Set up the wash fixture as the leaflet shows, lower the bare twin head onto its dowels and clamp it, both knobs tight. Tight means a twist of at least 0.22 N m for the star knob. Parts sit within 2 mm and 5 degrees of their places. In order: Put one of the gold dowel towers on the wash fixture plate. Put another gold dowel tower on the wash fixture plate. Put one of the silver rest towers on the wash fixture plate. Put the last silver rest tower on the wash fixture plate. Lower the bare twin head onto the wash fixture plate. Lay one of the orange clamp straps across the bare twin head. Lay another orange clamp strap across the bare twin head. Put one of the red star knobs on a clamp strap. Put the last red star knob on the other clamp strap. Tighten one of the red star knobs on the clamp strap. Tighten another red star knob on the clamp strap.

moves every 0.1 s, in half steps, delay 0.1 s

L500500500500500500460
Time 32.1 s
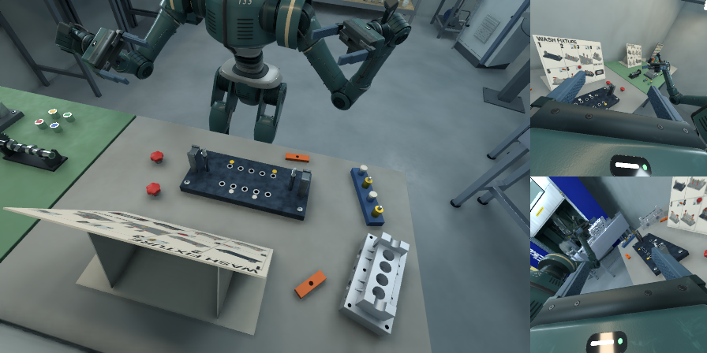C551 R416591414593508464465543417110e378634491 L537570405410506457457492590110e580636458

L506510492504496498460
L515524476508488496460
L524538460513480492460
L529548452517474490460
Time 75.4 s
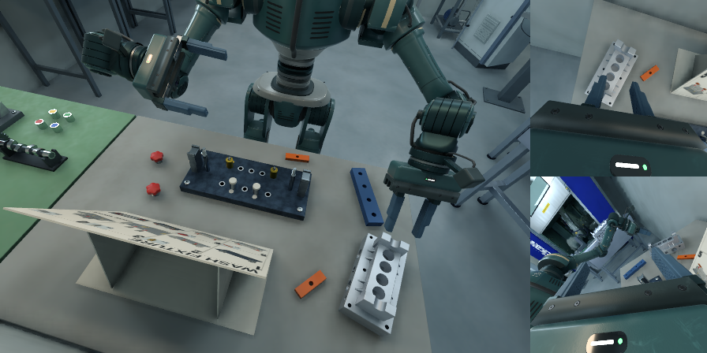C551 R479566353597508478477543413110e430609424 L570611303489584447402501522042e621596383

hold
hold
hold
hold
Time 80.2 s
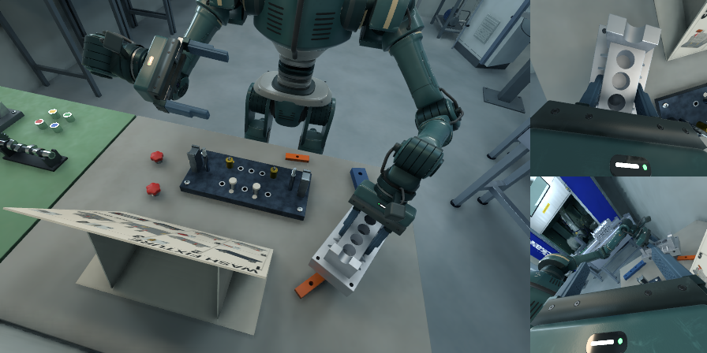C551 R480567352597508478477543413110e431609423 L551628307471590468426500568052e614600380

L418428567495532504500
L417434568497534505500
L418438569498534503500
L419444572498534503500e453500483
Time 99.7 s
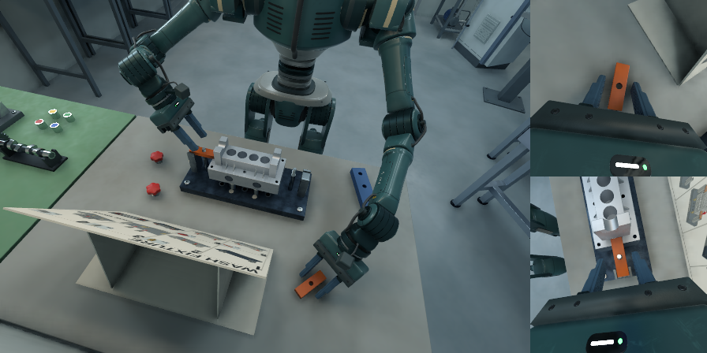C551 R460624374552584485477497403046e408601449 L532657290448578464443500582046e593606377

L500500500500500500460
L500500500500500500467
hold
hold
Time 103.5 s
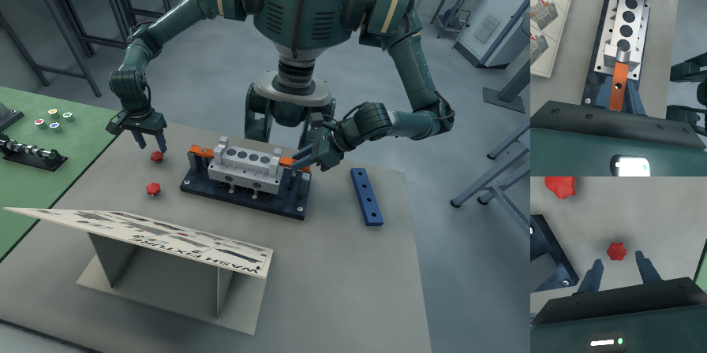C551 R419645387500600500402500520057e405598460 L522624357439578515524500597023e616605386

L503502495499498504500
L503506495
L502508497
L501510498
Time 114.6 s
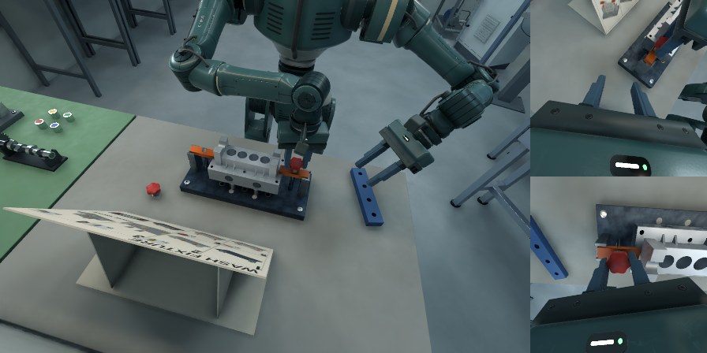C551 R523627358501600499400501505035e457582393 L560613340437576483475502597046e644590403

R497506500501616498500e502512504
R497506500501616498500
R497506500501616498500e500508503
R497504500501614498500e496498499
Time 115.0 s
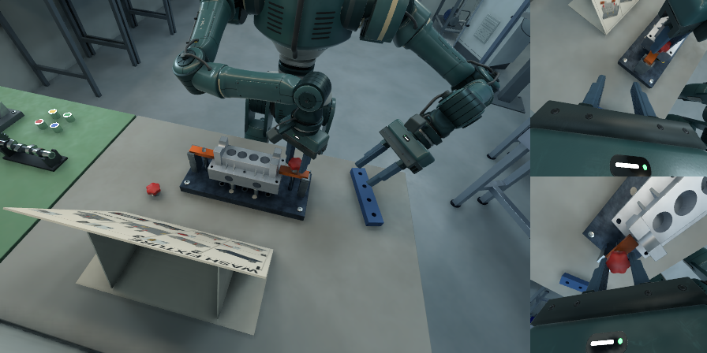C551 R523627358500600499435501576035e458584394 L560613340437576483475502597046e644590403

R497502500501610498500
R497502500501592498500
R496500502500570500500
R496498502500538500500
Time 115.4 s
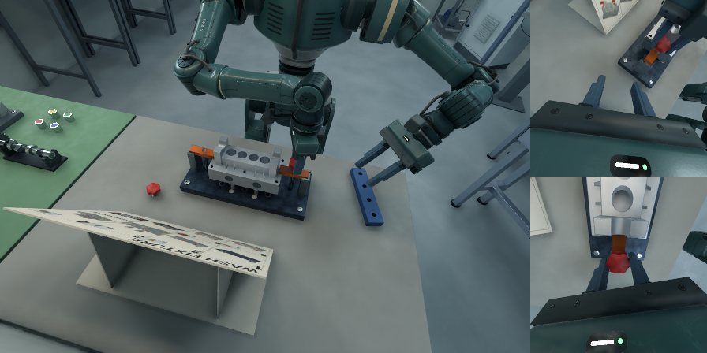C551 R523627358500600499500501600035e459584394 L560613340437576483475502597046e644590403

R496496502
R496496502498504499500
hold
hold
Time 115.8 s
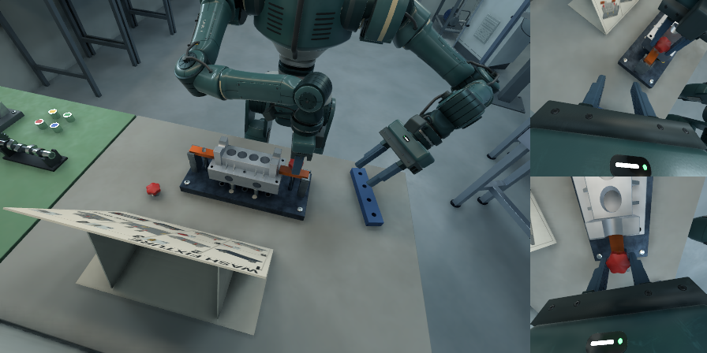C551 R523627358500600499511501599035e459585394 L560613340437576483475502597046e644590403

R499498502500500500522
R500500500
hold
R501498498
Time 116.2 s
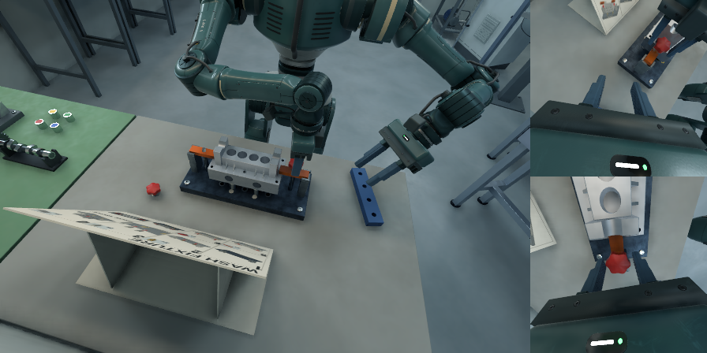C551 R523627358500600499512501599052e459585394 L560613340437576483476502597046e644590403

R497474500
R487450501498494499500
R464448499498482499500e464464496
R440462498500470500500e440456501
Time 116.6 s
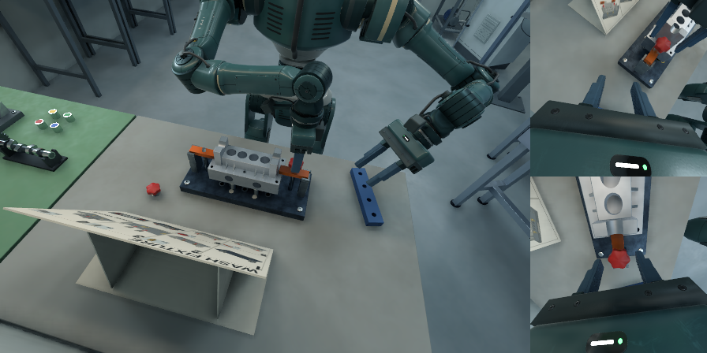C551 R522622358500600498510501599057e458583393 L560613340437576483475502597046e644590403

R424476497502464501500e427458509
R421484497500462500500e425460515
R421486497500462500500e429466520
R421486497500462500500e435480525
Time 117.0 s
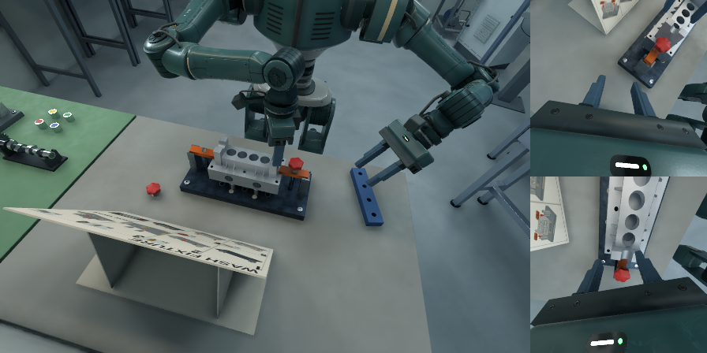C551 R506616357500600498483502599057e444575395 L560613340437576483476502597046e644590403

R420488499502462501500
R420488499502462501500
R421488497500462500500
R421490497500462500500
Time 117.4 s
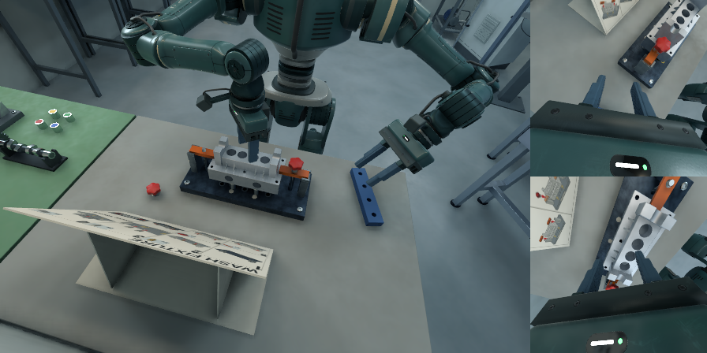C551 R490613357501600499457501590057e431571400 L560613340437576483475502597046e644590403

R422496498500462500500
R425504498502462501500
R428516498502462501500
R430528499500462500500
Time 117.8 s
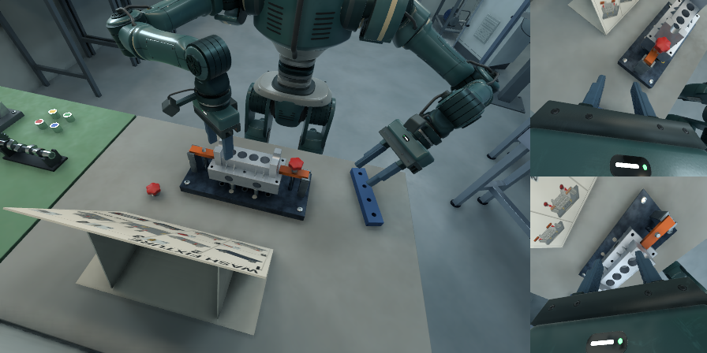C551 R474613356501600500434501575057e421570407 L560613340437576483475502597046e644590403

R430538499500462500500
R432544498499462502500
R434546497499462502500
R435546498500462500500
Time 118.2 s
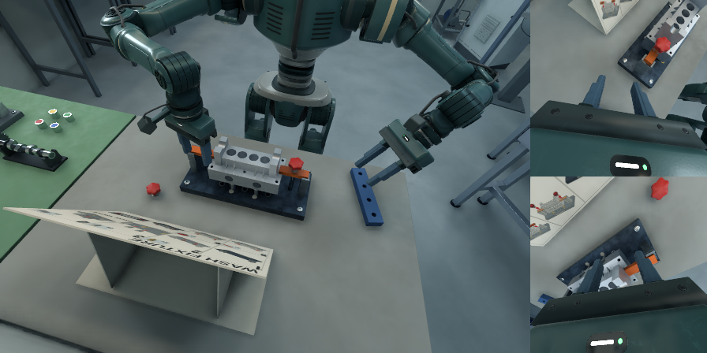C551 R459621356501600500416501554057e414572414 L560613340437576483475502597046e644590403

R434544499500462500500
R434546499500462500500
R432546498499462502500
R434546499499462502500
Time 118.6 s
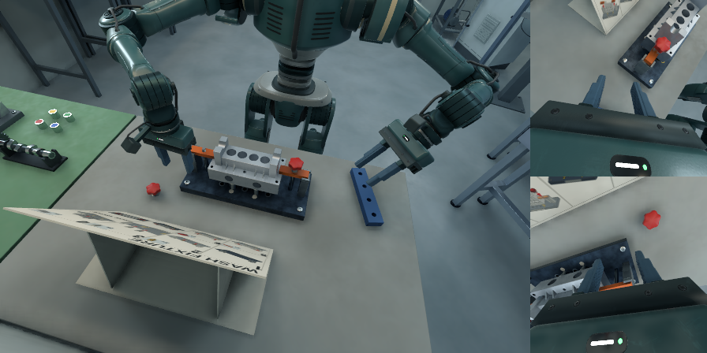C551 R446630355501600500404501529057e410574420 L560613340437576483475502597046e644590403

R434546499500462500500
R435544498500464500500
R441542497500466500500
R450536498499470502500
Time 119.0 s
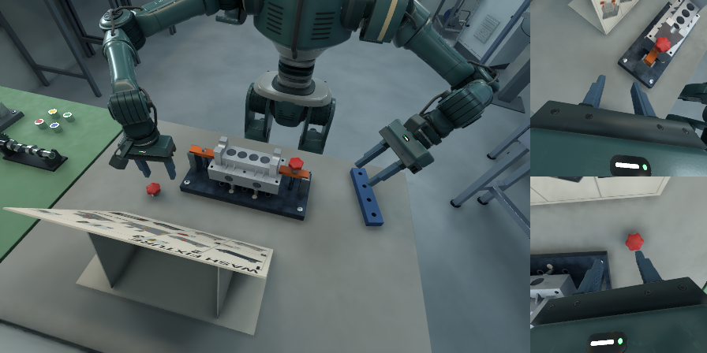C551 R432640355501600501400501503057e408576425 L560613340437576483475502597046e644590403

R458528500499476502500
R468520499500482500500
R483512500
hold
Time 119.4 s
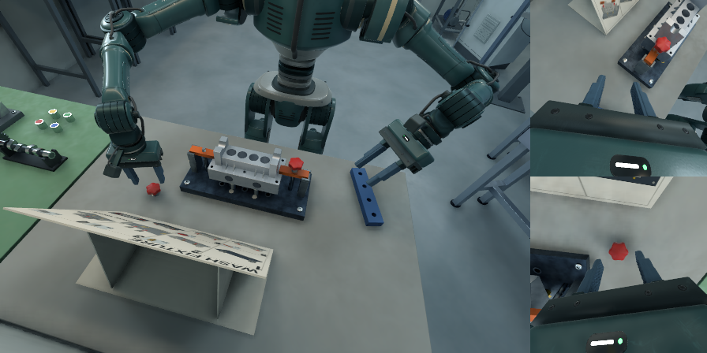C551 R424645355501600501401501487057e407578426 L560613340437576483475502597046e644590403

R500500500499500502500
hold
hold
R503514500
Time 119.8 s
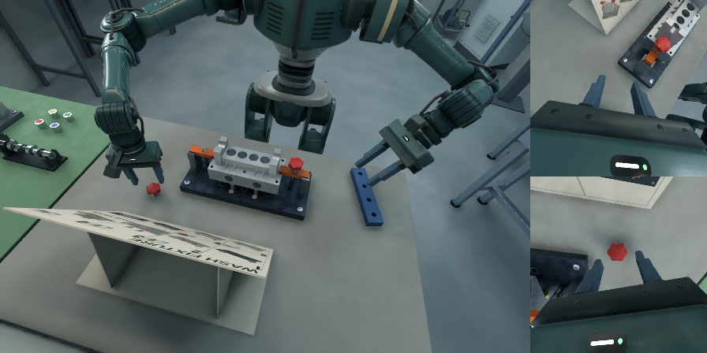C551 R424646355500600500401500487057e407578426 L560613340437576483475502597046e644590403

R506530499
R504540501
R502540501
R500534500
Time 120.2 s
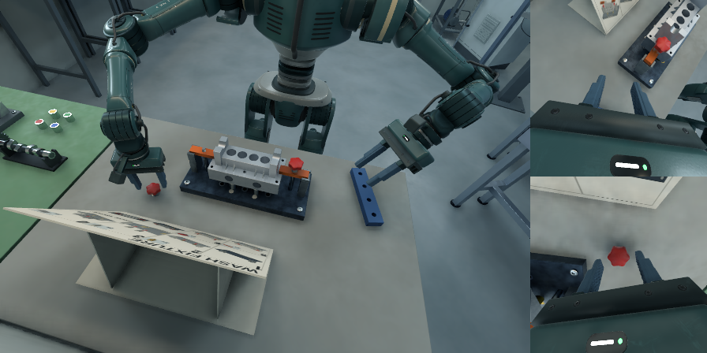C551 R425651355500600500401500487057e408580426 L560613340437576483475502597046e644590403

R500526500
R500514500
hold
R500500500
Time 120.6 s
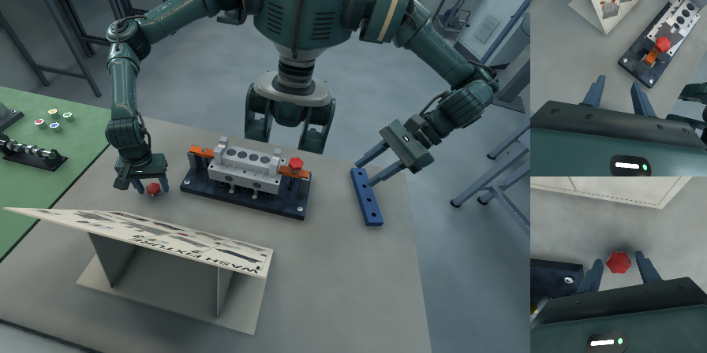C551 R425656355500600500401500487057e409582425 L560613340437576483475502597046e644590403

hold
R500500500500500500460
R500500500500500500460
R500500500500500500460
R500500500500500500460
R500500500500500500464
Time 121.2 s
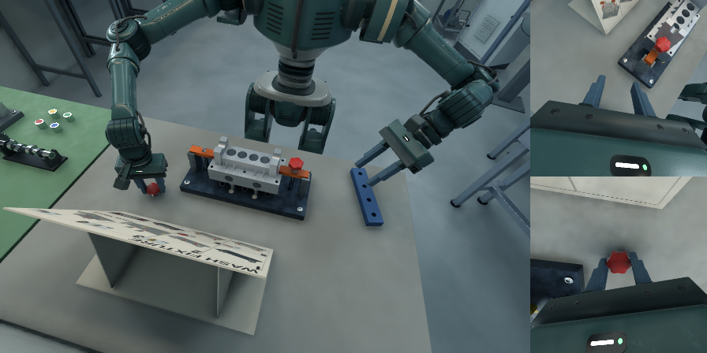C551 R425656355500600500401500487036e409582425 L560613340437576483475502597046e644590403

hold
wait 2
R503472502500498500500
R509442504500494500500
R525418510500488500500
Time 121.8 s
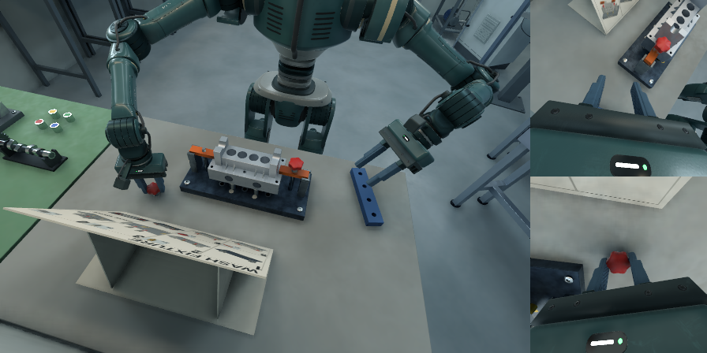C551 R425654355500600500401500486035e409582426 L560613340437576483475502597046e644590403

R539412521502484501500
R549406525500480500500
R551406525500478500500
R555410527500476500500
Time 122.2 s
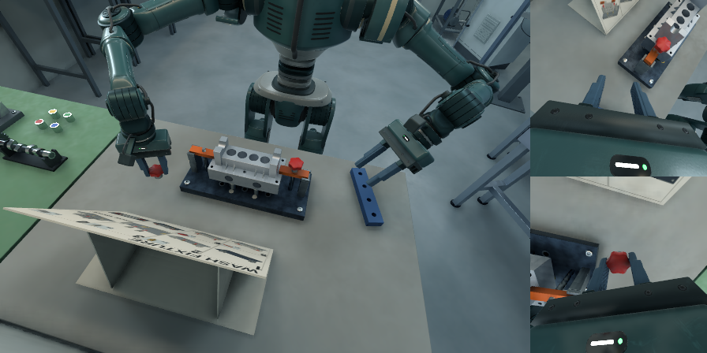C551 R432637359500600500403500476035e405575428 L560613340437576483476502597046e644590403

R559418530502476501500
R572440537503476500500
R583462542501476498500
R583486542500478500500
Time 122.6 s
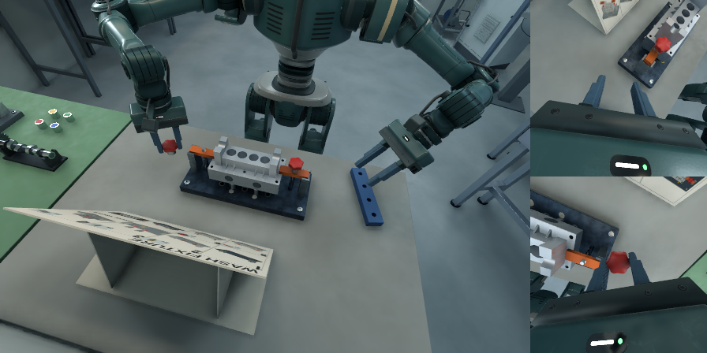C551 R444620365499600500409499460035e404570428 L560613340437576483476502597046e644590403

R572504537500482500500
R550522523501488498500
R525530510
R508524503
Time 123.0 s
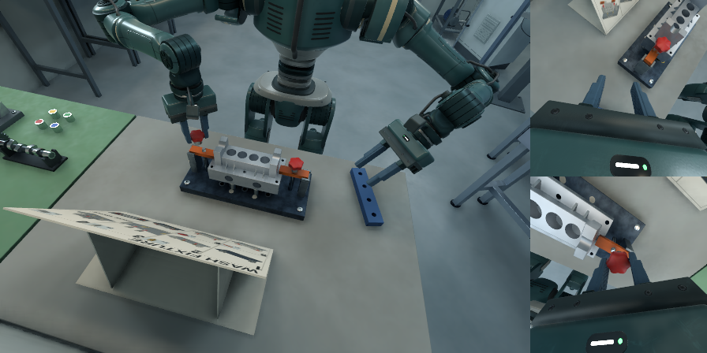C551 R459620373499600500415499448035e406571425 L560613340437576483475502597046e644590403

hold
hold
hold
R500500500
R502502501
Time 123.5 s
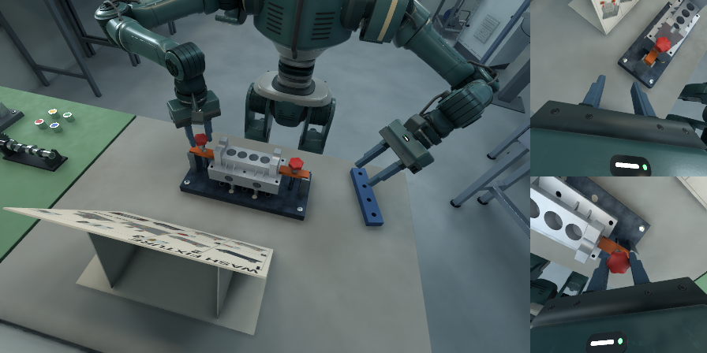C551 R460623373500600500415500448035e406572425 L560613340437576483475502597046e644590403

R503504502
R504506505
R502508504
R502510501
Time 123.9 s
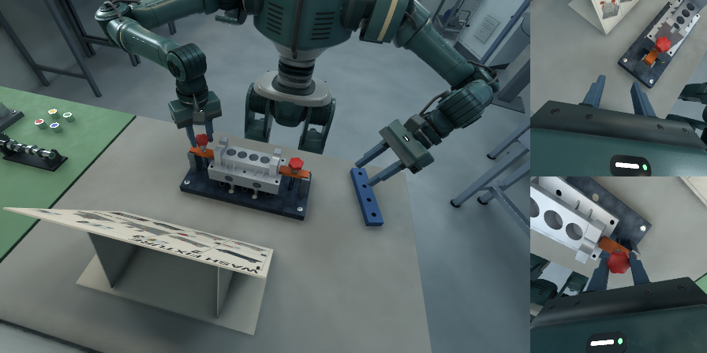C551 R461624374500600500415500448035e406573425 L560613340437576483475502597046e644590403

R500510500
R500510500
R500510500
R500510500
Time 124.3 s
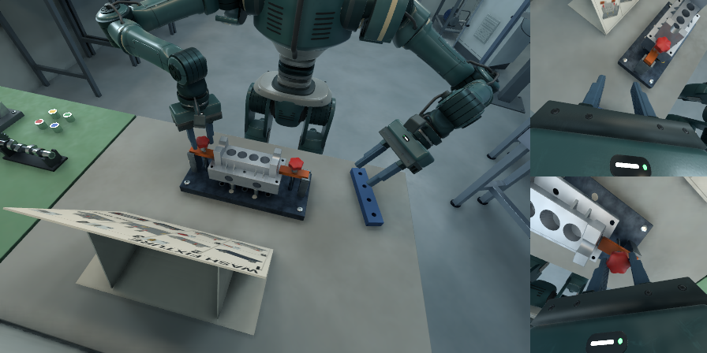C551 R461626374500600500415500448035e406573425 L560613340437576483475502597046e644590403

R500508500
hold
R499504502
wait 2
R500504500500528500500
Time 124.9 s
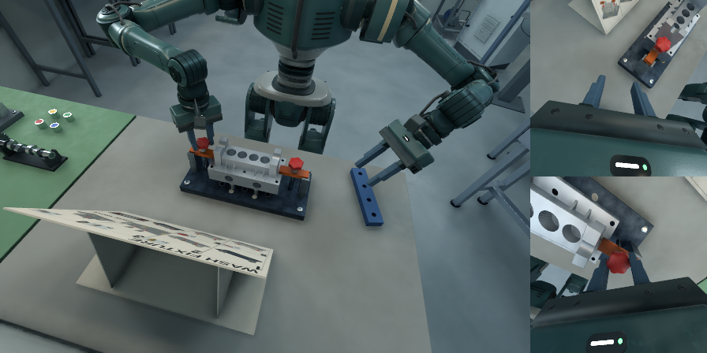C551 R461627374500600500415500448035e406574425 L560613340437576483475502597046e644590403

R500504500500560500500
R500504500501588498500
R498504499501604498500
R498504499501614498500
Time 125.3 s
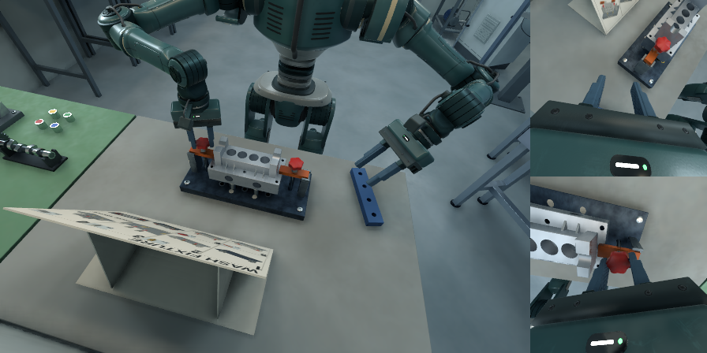C551 R461627374500600500400500490035e407575425 L560613340437576483475502597046e644590403

R498504499500616497500
R498504499501616496500e498506506
R498504499501616496500
R498504499499616494500
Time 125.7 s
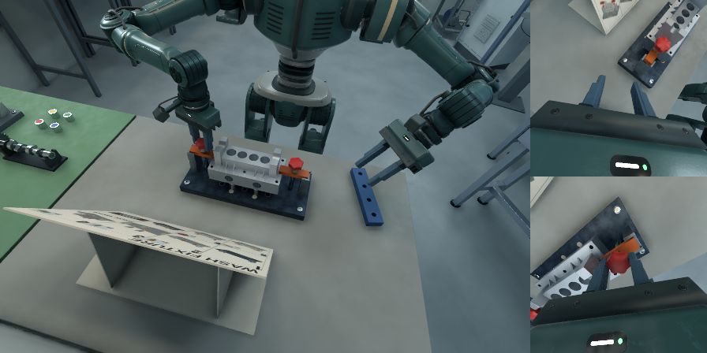C551 R461627374500600500425500566035e407577426 L560613340437576483475502597046e644590403

R497504500498616496500
R497502500498616496500
R497500500498614496500
R497500500498596496500
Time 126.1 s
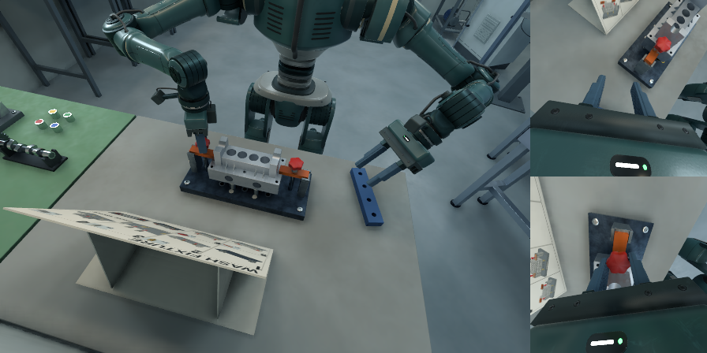C551 R461627374501600500486500599035e408579426 L560613340437576483475502597046e644590403

R497498500497572498500
R497496500497540498500
R497494500498516499500
hold
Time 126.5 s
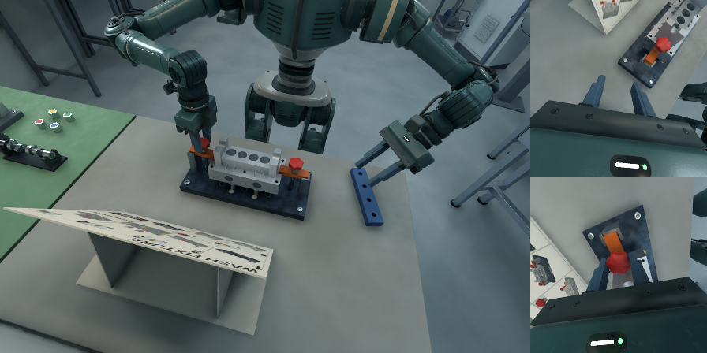C551 R461627373501600500538500593035e408581426 L560613340437576483475502597046e644590403

hold
L484502508503496492504
L465506514507492483500
L450508521510488475500
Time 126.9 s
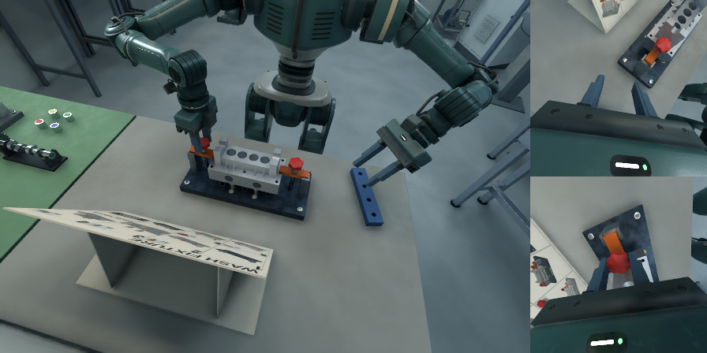C551 R461627373501600500538500592035e408581426 L558614341440578483474501597050e644590402

L444506524513486472500
L440506526512486469500
L439506527513486468500
L439506527513484468500
